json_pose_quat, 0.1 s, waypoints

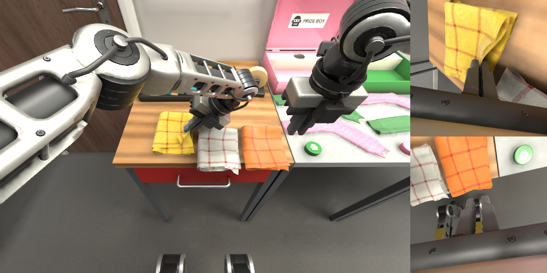R 370 -198 953, 9 0 -100, 1 -100 0, 11. L 474 49 829, -1 66 -75, 0 -75 -66, 3. Base. Head 0 52. Camera 115 0 1251, 62 0 -79, 0 -100 0
{"right": {"position": [0.370, -0.198, 0.953], "rotation": [0.000, -0.999, -0.005, -0.046], "gripper": 0.011}, "left": {"position": [0.474, 0.049, 0.829], "rotation": [0.353, -0.936, -0.002, 0.002], "gripper": 0.003}, "base": [0.000, 0.000, 0.000], "head": [0.000, 0.908]}

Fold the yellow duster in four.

{"right": {"position": [0.370, -0.198, 0.952], "rotation": [0.003, -0.999, -0.005, -0.047]}, "left": {"position": [0.473, 0.045, 0.825], "rotation": [0.374, -0.928, -0.002, 0.003], "gripper": 0.000}, "head": [0.000, 0.914]}
